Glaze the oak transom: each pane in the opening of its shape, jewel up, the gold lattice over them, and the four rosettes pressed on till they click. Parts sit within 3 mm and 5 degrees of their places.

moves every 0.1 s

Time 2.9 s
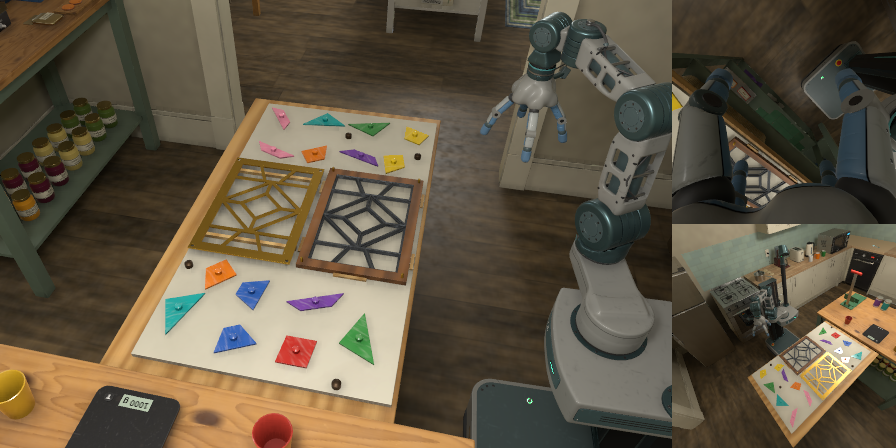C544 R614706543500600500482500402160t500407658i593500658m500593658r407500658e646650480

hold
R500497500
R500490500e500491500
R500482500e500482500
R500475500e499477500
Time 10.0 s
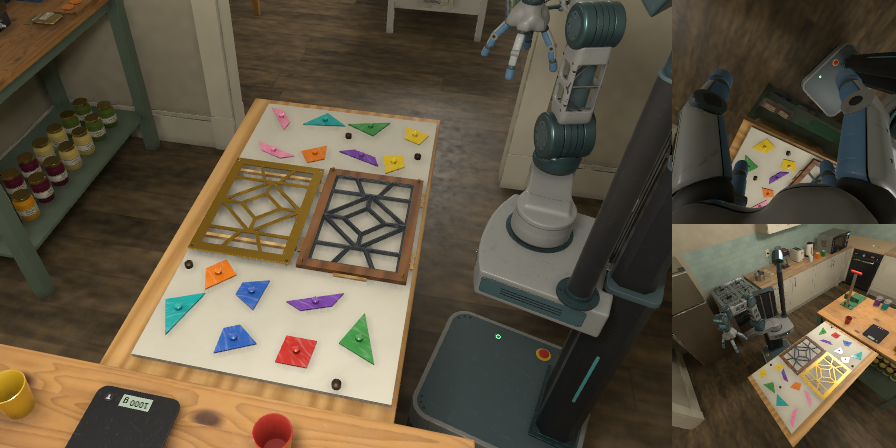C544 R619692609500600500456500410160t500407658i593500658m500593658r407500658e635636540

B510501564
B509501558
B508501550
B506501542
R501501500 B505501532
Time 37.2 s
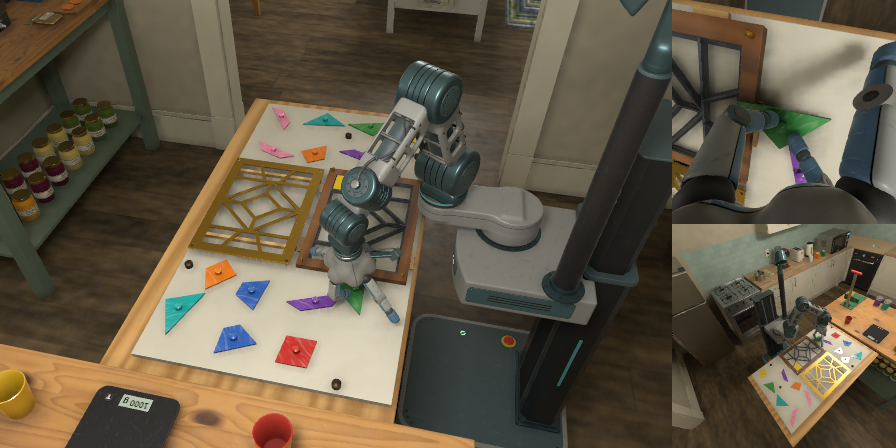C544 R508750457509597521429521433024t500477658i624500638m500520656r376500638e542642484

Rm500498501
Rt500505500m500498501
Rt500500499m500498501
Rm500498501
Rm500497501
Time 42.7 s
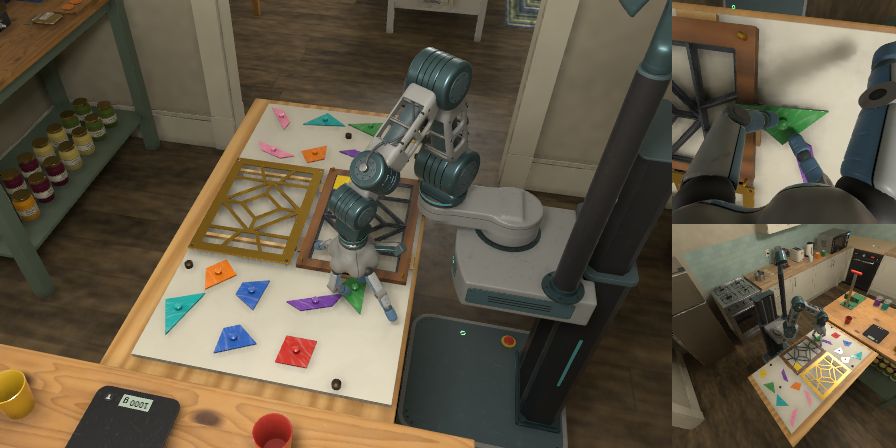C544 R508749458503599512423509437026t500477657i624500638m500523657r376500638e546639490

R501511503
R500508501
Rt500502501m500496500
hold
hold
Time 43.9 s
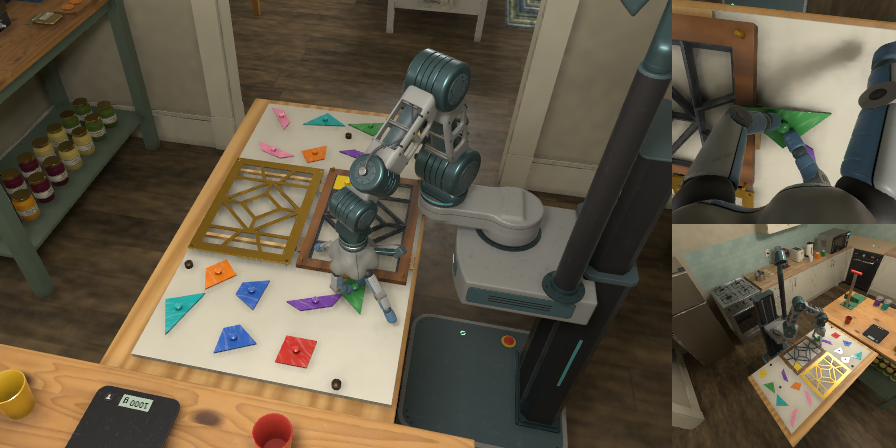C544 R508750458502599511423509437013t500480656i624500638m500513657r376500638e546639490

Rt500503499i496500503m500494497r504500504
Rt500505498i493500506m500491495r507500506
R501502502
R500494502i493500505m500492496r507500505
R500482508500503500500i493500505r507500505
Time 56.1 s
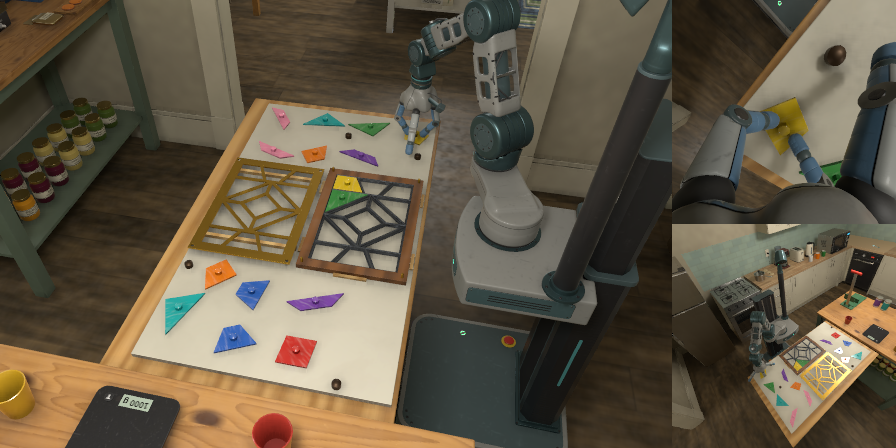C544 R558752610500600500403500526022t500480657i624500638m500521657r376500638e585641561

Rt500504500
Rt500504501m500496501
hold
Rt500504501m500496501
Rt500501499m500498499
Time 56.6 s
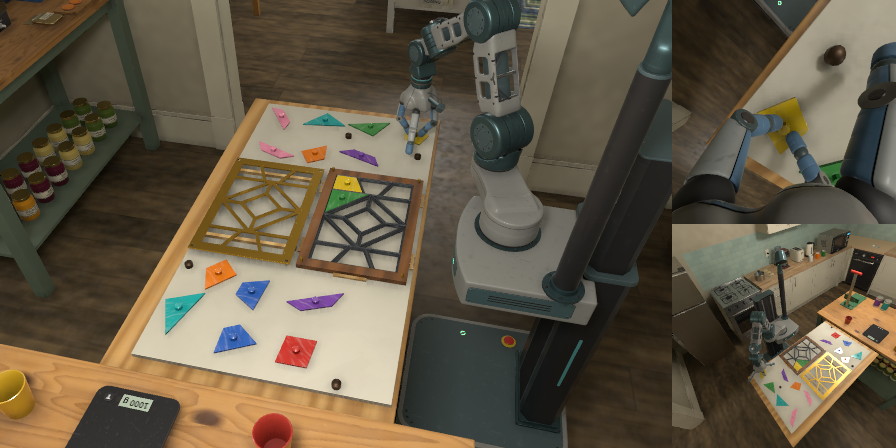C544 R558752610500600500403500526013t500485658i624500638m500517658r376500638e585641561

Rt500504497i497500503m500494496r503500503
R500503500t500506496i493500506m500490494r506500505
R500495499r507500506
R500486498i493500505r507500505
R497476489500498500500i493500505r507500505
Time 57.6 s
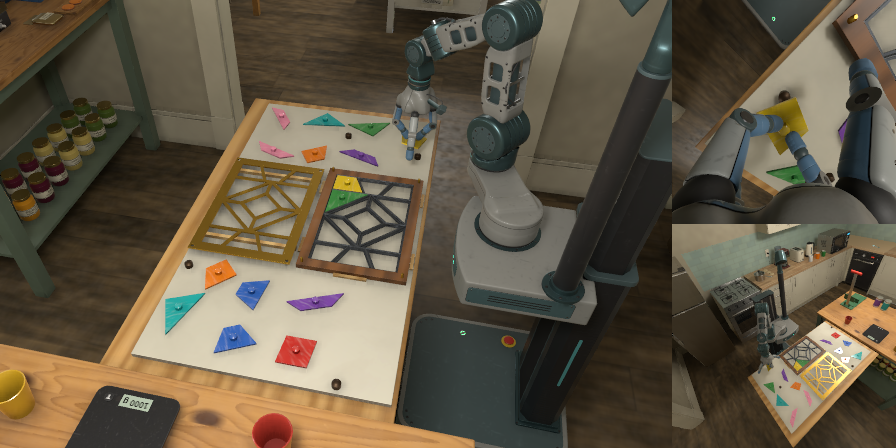C544 R553741588500600501402500518012t500485657i606500652m500516657r394500651e592636543

R487500446499495500500i493500504r508500504
R487500446499495500500i493500504e514500478
R487500446499495500500r506500503e518501488
R487500446499495500500e518502497
R487500446499495500500e514502503
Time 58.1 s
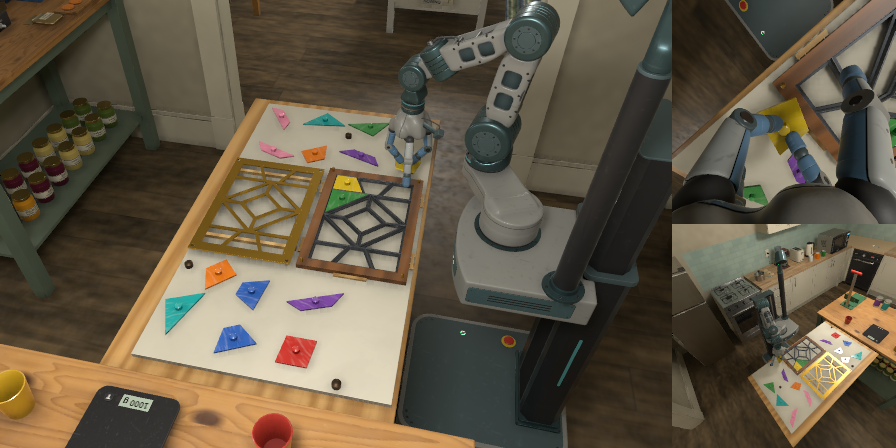C544 R546741559500600501400500509012t500485657i598500656m500516657r402500655e600636534

R487500446499494500500e508501507
R487500446499494500500e501500510
R487500446499495500500e494499510
R487500446499495500500e486498508
R487500446499495500500
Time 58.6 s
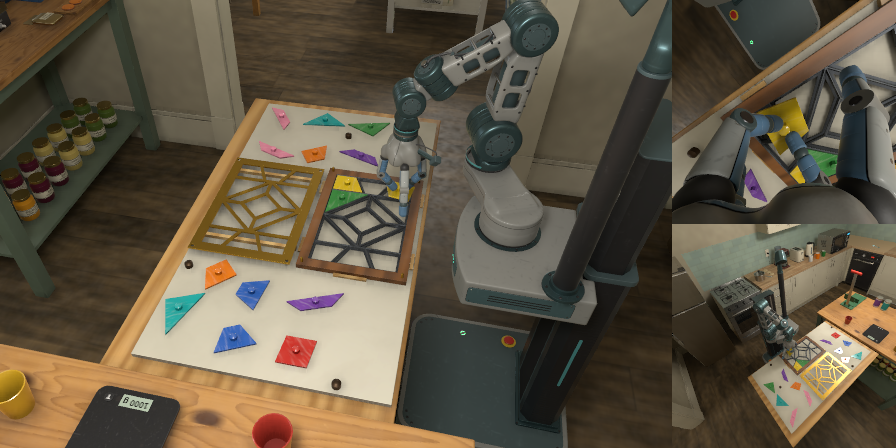C544 R539741532500600501400500500012t500485657i598500656m500516657r402500655e600636538

R487500445498495500500
R486500445498494500500
R486500446499494500500e472501488
R487500446499495500500
R489500446499495500500
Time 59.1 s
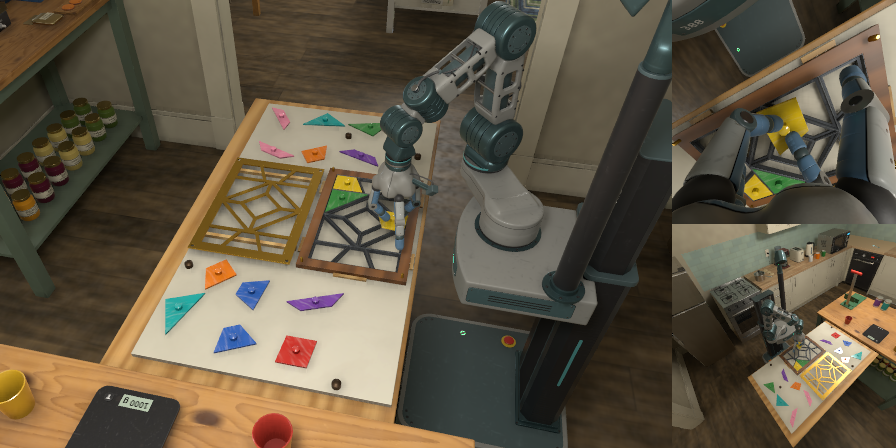C544 R533741503500600501400500491012t500485657i598500656m500516657r402500655e586636534

R486501446499495500500
R488504451499495500500
R491506457499496500500
R493510471499497500500
R495513484
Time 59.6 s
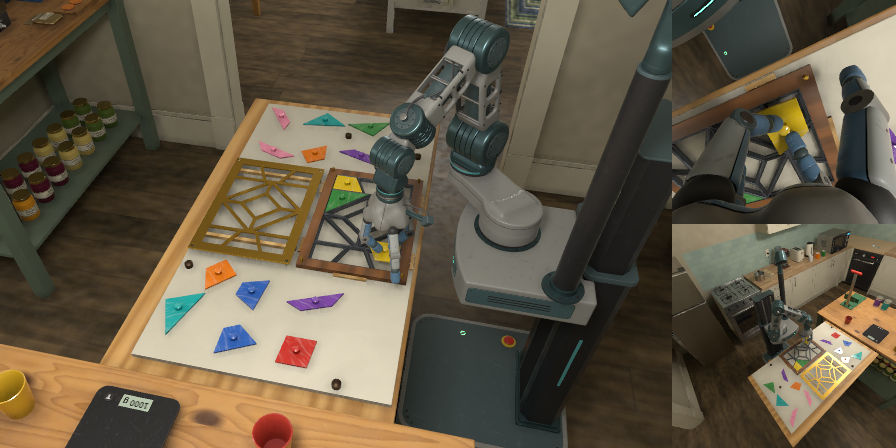C544 R527744482501600500401501484012t500485657i598500656m500516657r402500655e571638523

R498508494500499501500
hold
R500500500
R501500500499500500500
hold
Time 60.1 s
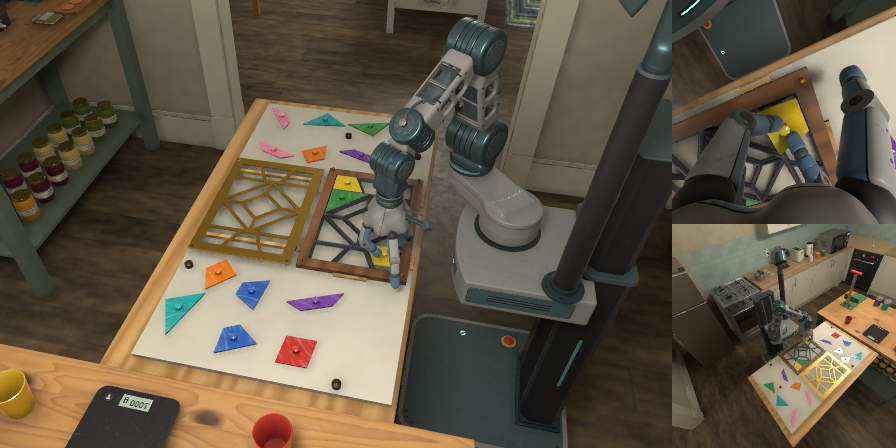C544 R527746481500600500401500483012t500485657i598500656m500516657r402500655e569638521

R500500501
R500501501
R500504500500499500500
R500506499
R500507499
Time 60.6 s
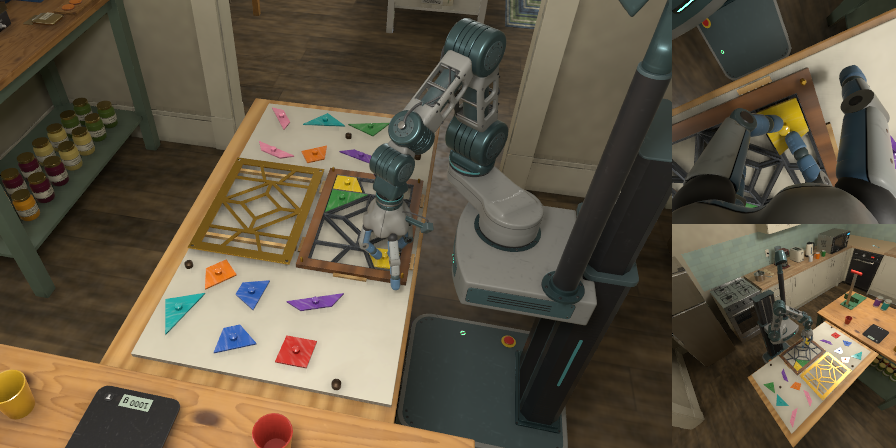C544 R527748481500600500402500482012t500485657i598500656m500516657r402500655e568639520

R500507500
R500506500
R500505500t500503499m500495498
Rt500501500m500501500
Rt500498500m500502500
Rt500496500m500504500
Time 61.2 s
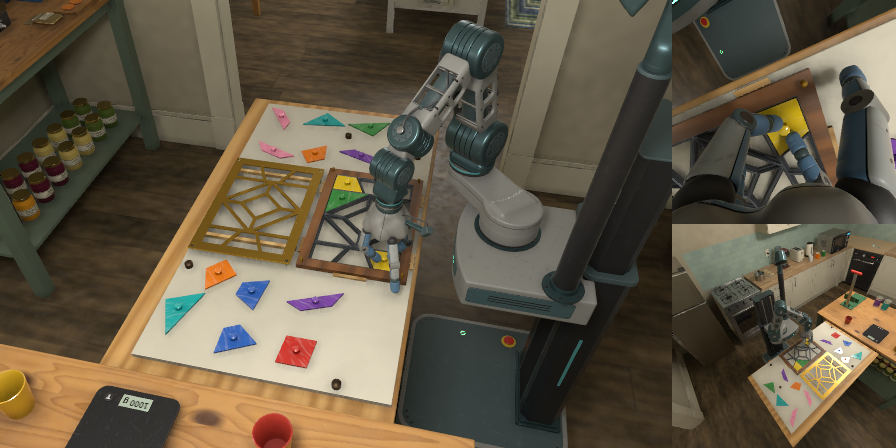C544 R527750481500600500402500482014t500484657i598500656m500517657r402500655e567639519

Rt500495500m500504500
hold
hold
Rm500503500
R500496501t500498500
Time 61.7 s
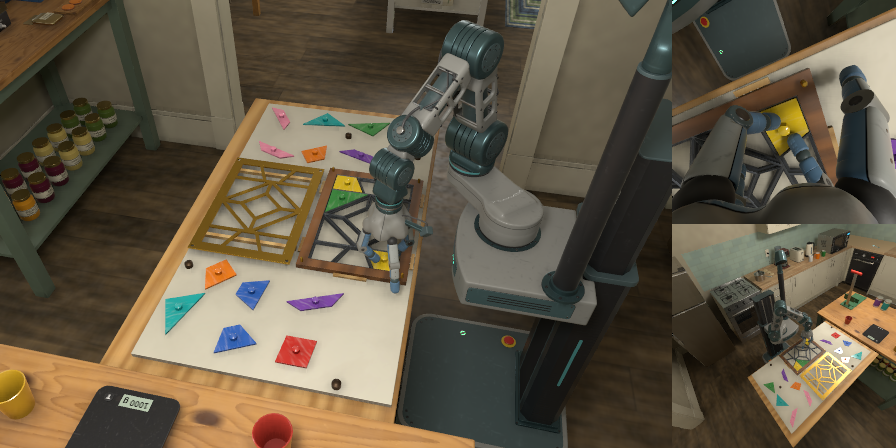C544 R527750481500600500402500482022t500480656i598500656m500521656r402500655e567639519

R500488501
R499481509500503500500i510500495m500500501r490500495
R498479523500510500500t500499501i515500491m500500501r482500490
R496483539500516500500t500499501i515500491r482500489
R495491550500519500500i516500488r486500490
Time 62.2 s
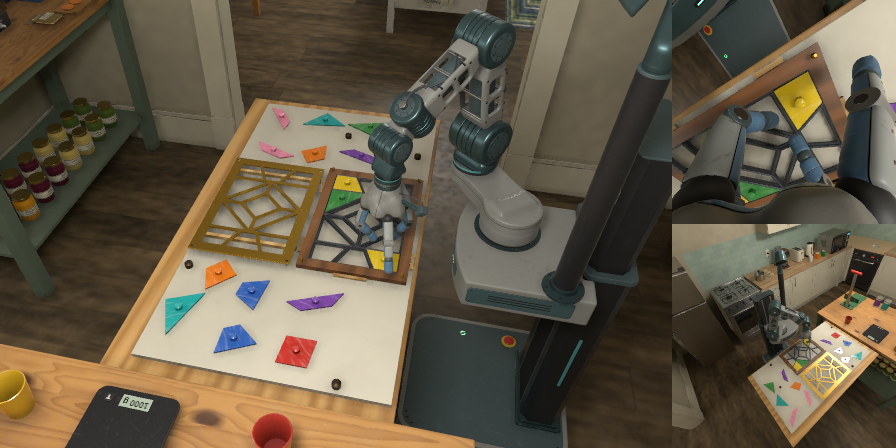C544 R526741493500600499400500498025t500478657i612500648m500522657r386500647e574637527

R494498554501520500500i510500492r490500492
R494500556501520500500i507500494r492500493
R495500556500520499500i505500495
R494500556500521500500i504500496
R494500556501521500500r498500499
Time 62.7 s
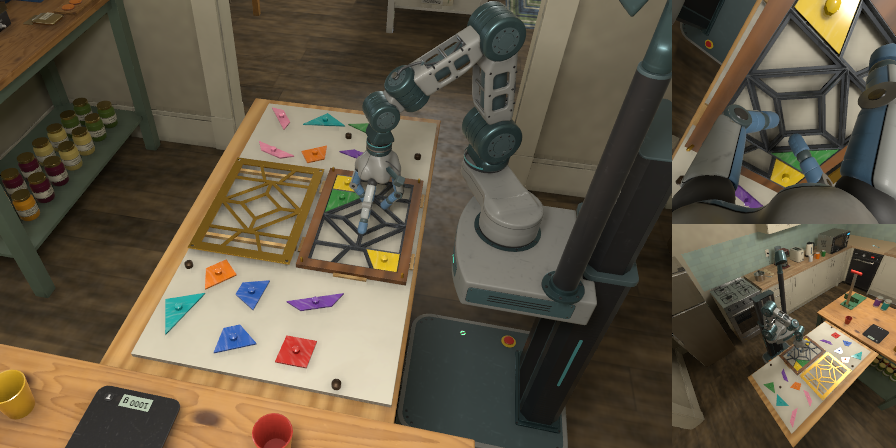C544 R523741522500600499406500535025t500478657i623500639m500522657r377500639e582637535

R494500556501521500500
R494500556501520500500
R494500556501520500500
R494500556501521500500
R494500556501521500500
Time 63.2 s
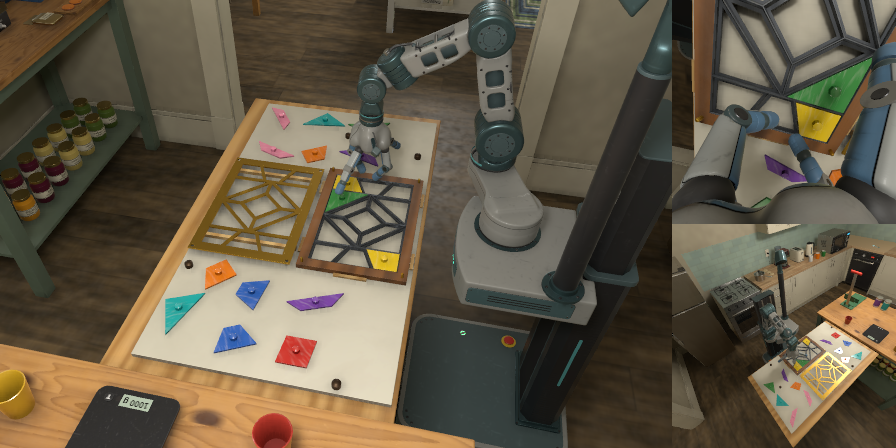C544 R520741552501600500426501567025t500478657i624500638m500522657r376500638e580638540

R494500556501521501500
R494500555501520501500
R495501553501520500500e489510521
R495502550500519500500
R496504541500514500500
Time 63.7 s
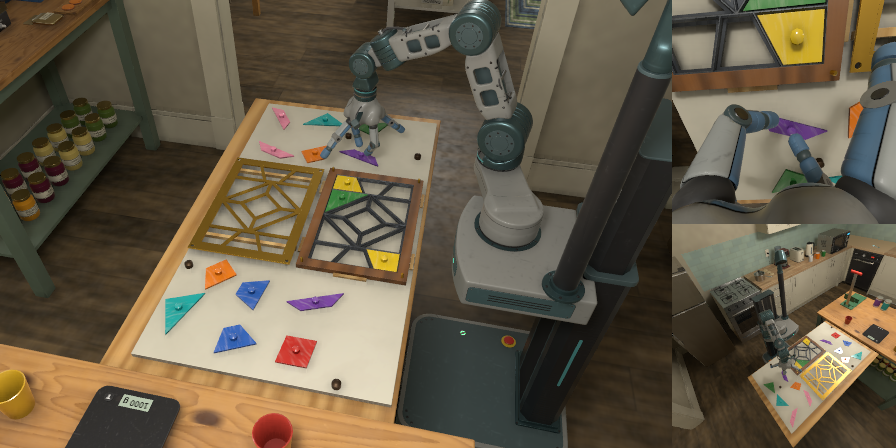C544 R517742580500600499455501589025t500478657i624500638m500522657r376500638e574642551

R496507528501509501500
R497507514
R500504505
hold
hold
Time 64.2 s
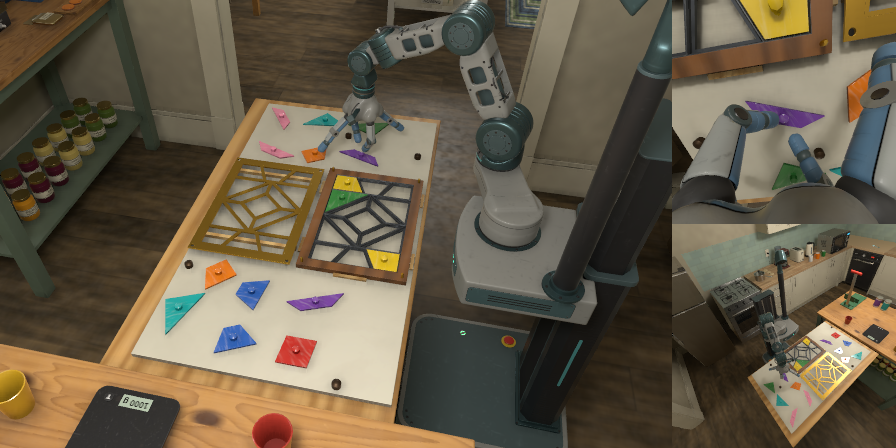C544 R516744585500600500459500591025t500478657i624500638m500522657r376500638e572644554

hold
R500507499
R499514499
R499517499500501499500
R500515500
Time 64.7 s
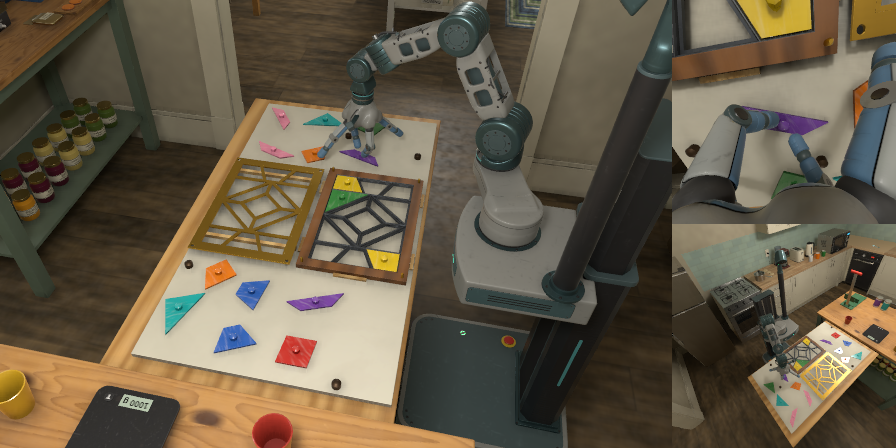C544 R516749585501600500460500592025t500478657i624500638m500522657r376500638e570645555

R501512500
R501509500
R500505500
Rm500501500
Rt500499500
Rt500504500m500496500
Rm500497501
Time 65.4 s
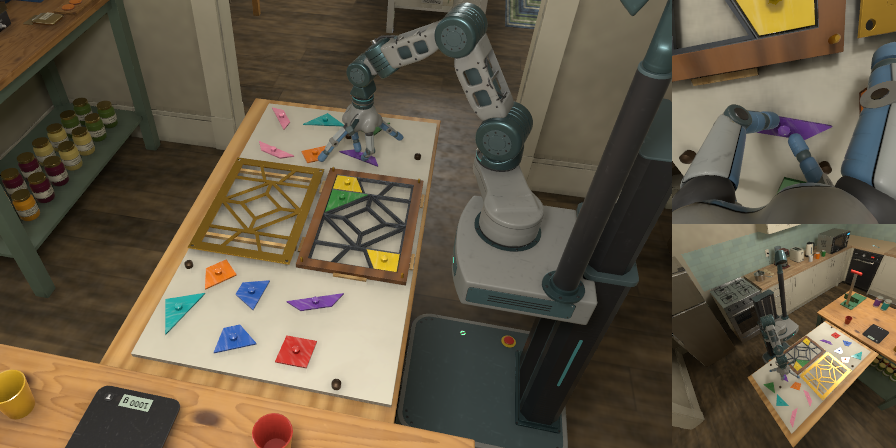C544 R516752585500600500460500592022t500480657i624500638m500520657r376500638e568646556

Rm500497501
Rt500504501m500496501
Rt500504501m500496501
Rt500504500m500496500
Rt500501499m500497499
Rt500504497i499500502m500493496r502500502
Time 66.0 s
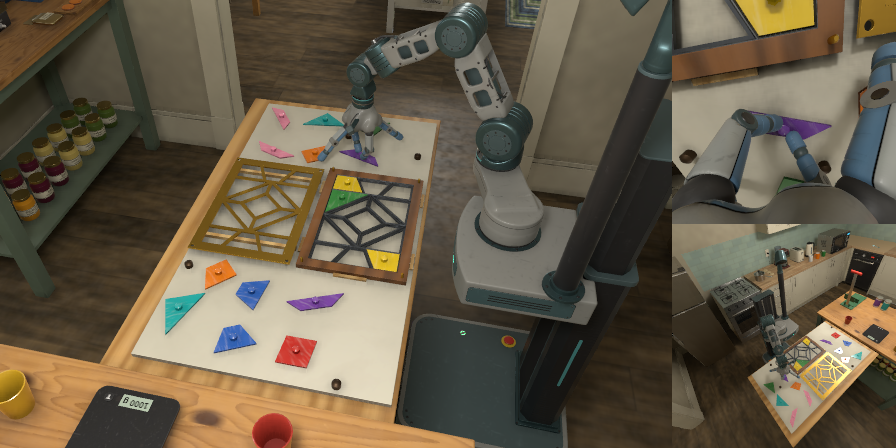C544 R516752585500600500460500592013t500484658i624500638m500516658r376500638e568646556

Rt500506496i496500504m500490494r506500505
Ri493500506r507500506
R500498500t500506497r507500506
R500490500i493500505r507500505
R499480494500501500500i493500505r507500505
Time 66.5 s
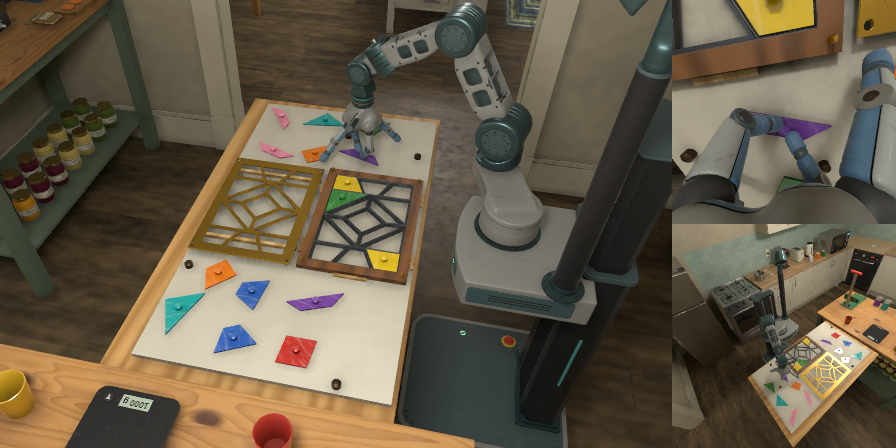C544 R516751585500600500460500592012t500485656i617500644m500515656r384500645e569646555

R497472482500503500500i493500505r507500505
R495475467500505500500i493500505r507500505
R492486454500507500500i493500505r507500505
R491495447500508500500i493500504
R491499445500508500500i493500504r502500501
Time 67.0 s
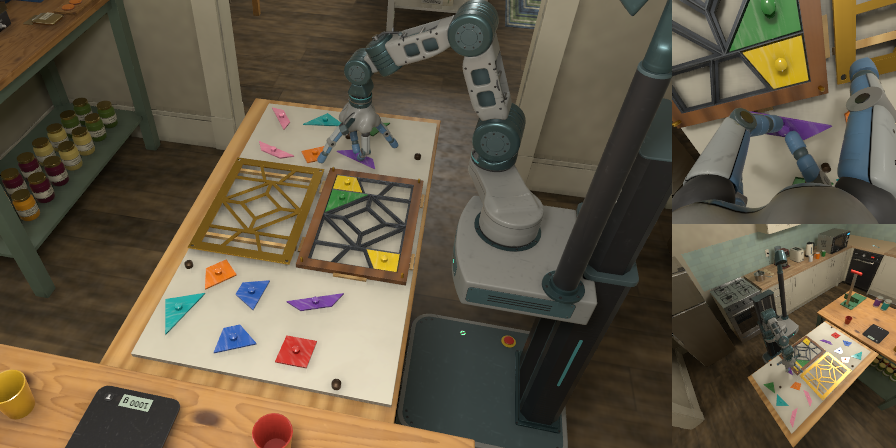C544 R513741567500600501470499595012t500485656i607500651m500515656r394500652e573640546

R492499445499508500500i493500504r499500499
R492500445499508500500i493500503
R491500444499507499500r501500501e495500485
R491500444500507499500r503500502
R491500445500508500500
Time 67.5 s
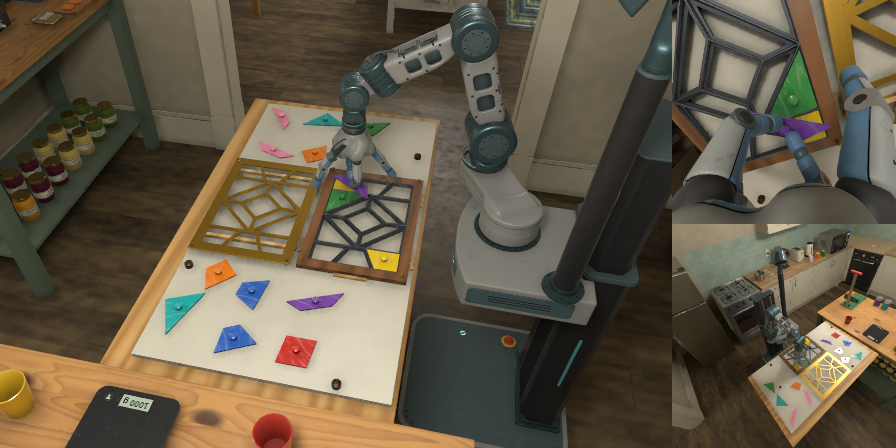C544 R509741538500600501484499599012t500485656i598500655m500515656r395500653e570639537

R491500445499508500500r499500499
R492502447499507500500
R493504452499507500500i500500501r499500499
R494508462500505500500r502500501
R496512476500503500500
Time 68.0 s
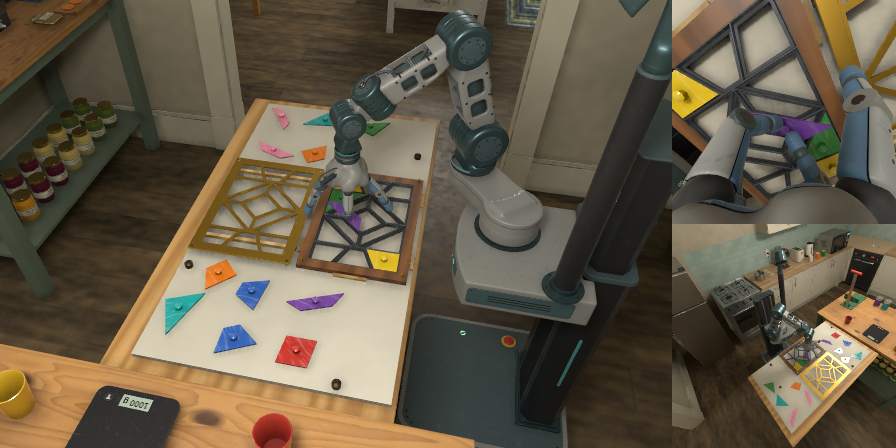C544 R504743512500600501497499600012t500485656i598500656m500515656r395500652e563639528

R498511489r504500502
R500506497
hold
Ri500500499r503500501
hold
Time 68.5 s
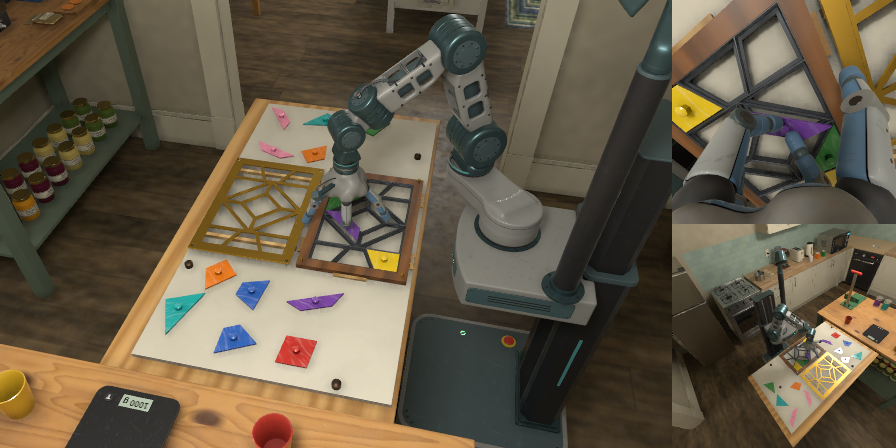C544 R504746509500600500497500600012t500485656i597500656m500515656r400500655e560640527

R500500500r503500501
R500502500
R500505500
R499506500
R499507500
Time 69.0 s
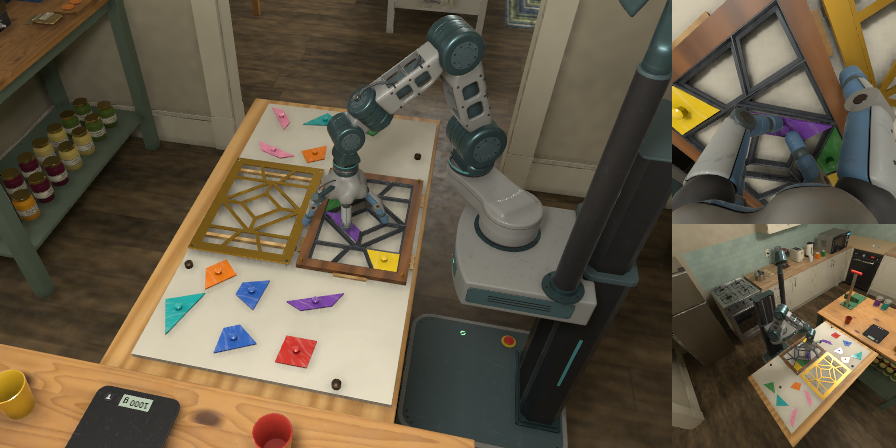C544 R504748509500600500497500600012t500485656i597500655m500515656r402500655e559640526

R500507499
R501506500t500504498m500493497
R500503500t500502499m500498499
Rt500499500m500501500
Rt500497500m500503500
Rt500496500m500504500
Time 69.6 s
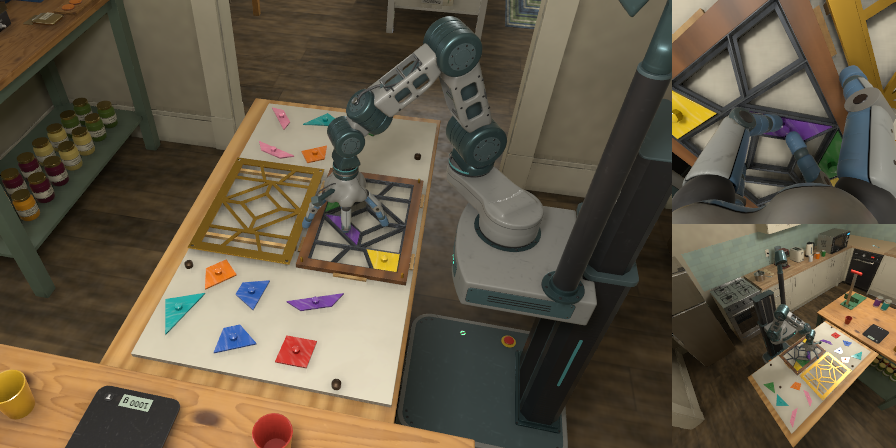C544 R504750509500600500497500600015t500483657i597500655m500517657r402500655e558641526

hold
Rt500497500i503500498m500503500r497500498
Rt500497500
R500499500t500497501i503500499
R500492499t500497501
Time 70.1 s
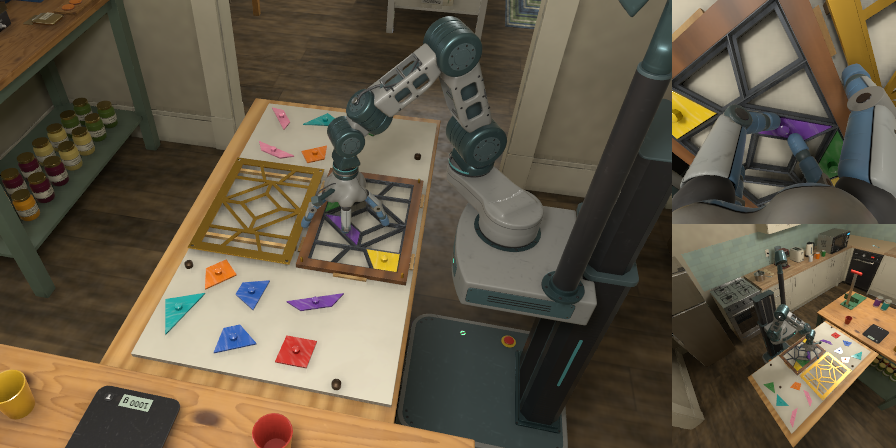C544 R504750509500600500497500600022t500479656i600500654m500521657r400500654e558641526

R500485498500499500500i506500497r494500497
R497481490500488500500i514500492m500501500r490500494
R494481480500476500500i517500489m500501501r483500490
R491487472500468500500i516500489m500501501
R490493468500465500500i511500492r490500493
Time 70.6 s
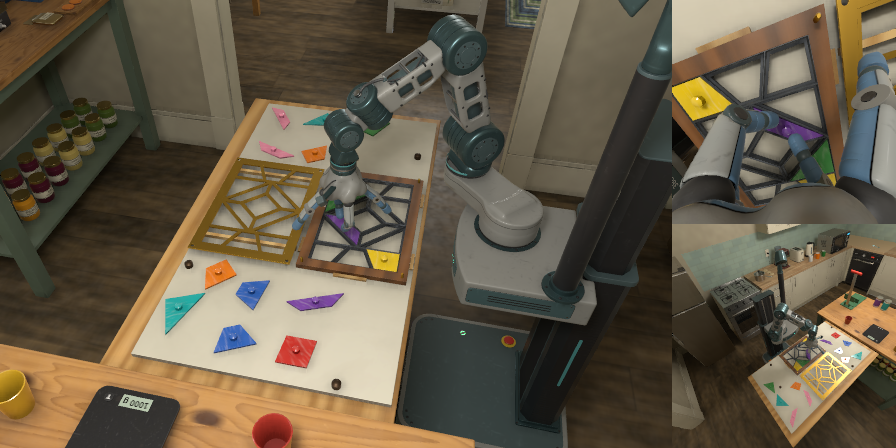C544 R502741502500600500468500595025t500478657i616500644m500522657r384500645e560640524

R490498467500464500500i507500494m500501500r492500493
R490500467500465500500
R490500467500465500500i502500498
R490500467500465500500r498500498
R490500467500465500500e485510483
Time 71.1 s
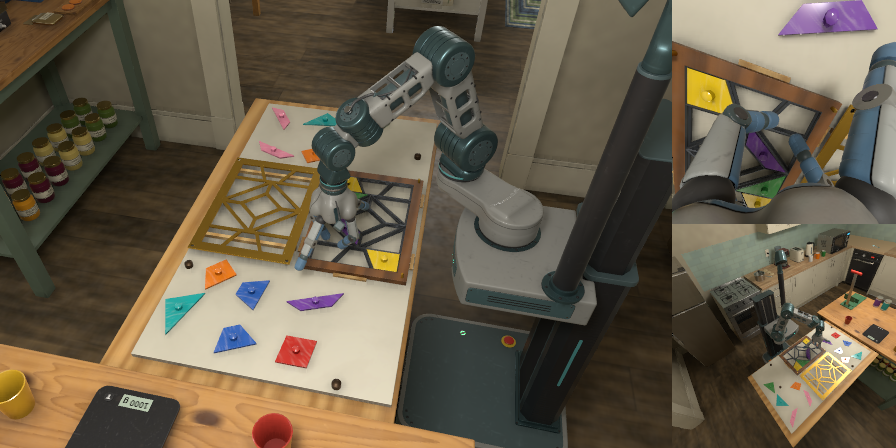C544 R496741484500600500417500556026t500478657i624500639m500523657r377500639e552642515

R490500467499464500500e486509484
R491500467499464500500
R490500466500465500500
R490501466500465500500
R490501467500465500500
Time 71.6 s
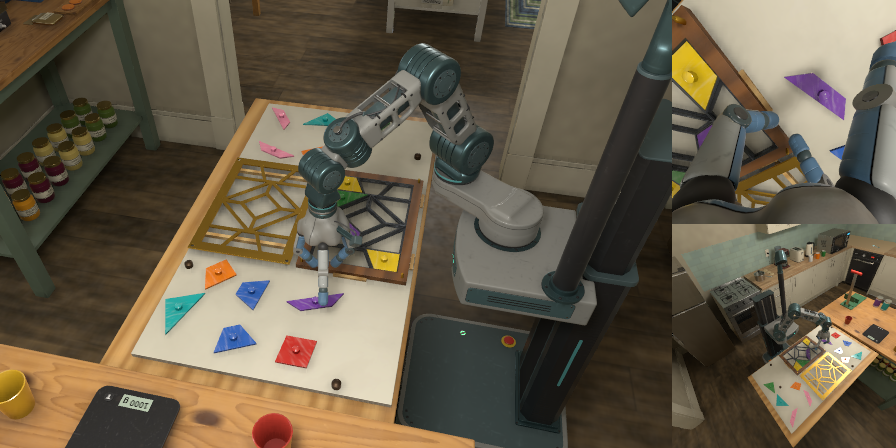C544 R491741466501600500400501494026t500478657i624500638m500523657r376500639e544646505

R489501467499465501500
R490503468499466501500
R493506475500475500500
R495508483500485500500
R497505491
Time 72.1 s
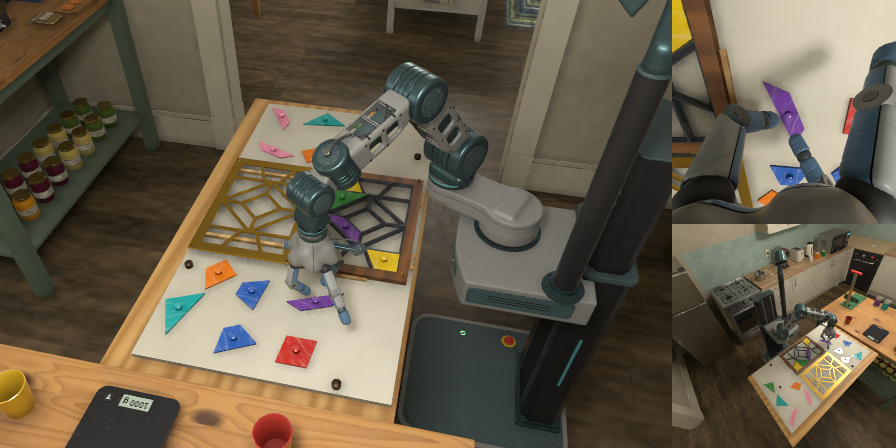C544 R487743452501600500416501446026t500478657i624500638m500523657r376500639e537650495

hold
hold
hold
R500508500
R500515499
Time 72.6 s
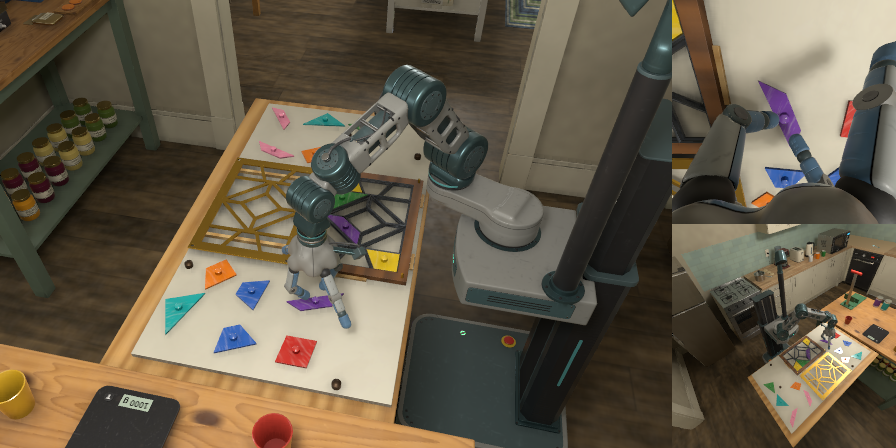C544 R486746451500600500416500445026t500478657i624500638m500523657r376500639e536650494

R500517500
R500515500
R501512500
R500510500
R500505500
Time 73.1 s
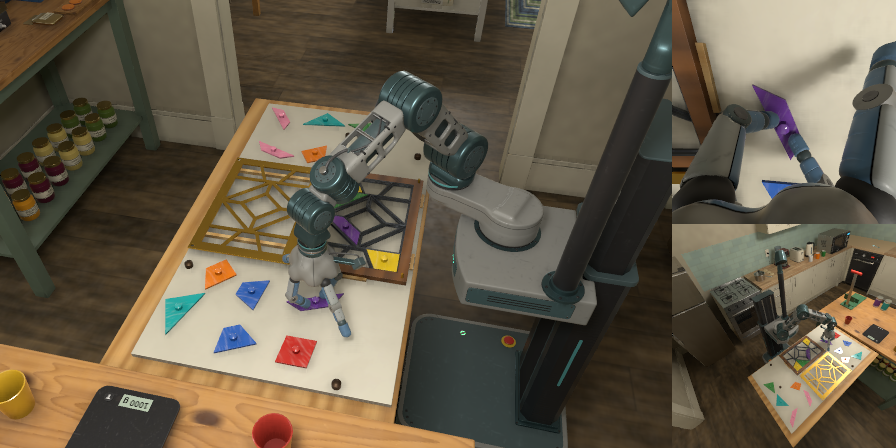C544 R486752451500600500416500445025t500478657i624500638m500522657r376500639e534653493

hold
Rt500503501m500497501
hold
Rt500504501m500496501
Rt500505500m500495500
Rt500505500m500495500
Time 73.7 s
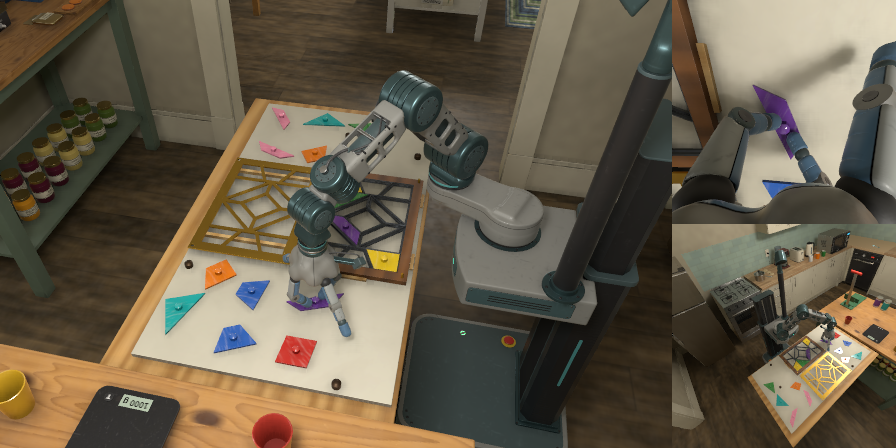C544 R486752451500600500416500445017t500482658i624500638m500518657r376500639e534653493

R500504500500499500500t500501500m500495500
Rt500501499m500498499
Rt500504498i499500501m500494497r501500501
Rt500508497i495500504m500491495r505500504
Rt500507497i493500506r507500506
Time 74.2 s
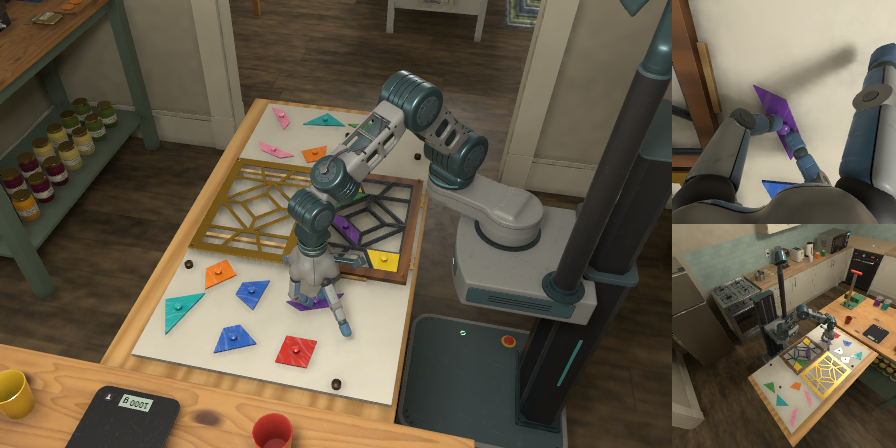C544 R486752451500600500417500445012t500484657i621500641m500515657r379500641e535653493

R500499500t500507497i493500506m500491495r507500506
R499492500i493500505r507500505
R502482505500503500500i493500505r507500505
R508473514500509500500i493500505r507500505
R515474525500514500500i493500505m500490495r507500505
